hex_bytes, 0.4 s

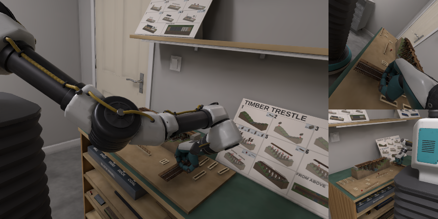R 106 412 582, -7 99 7, -63 -11 77, 0, tips 18 40 106, 19 52 107, 7 45 63, -10 42 56, -22 41 51. Base. Camera 462, 3 32 95, 100 -9 0

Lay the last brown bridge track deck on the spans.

8198237E68057FD7FDFFF8008008008008008008008008008008008008008008005A1A739B8
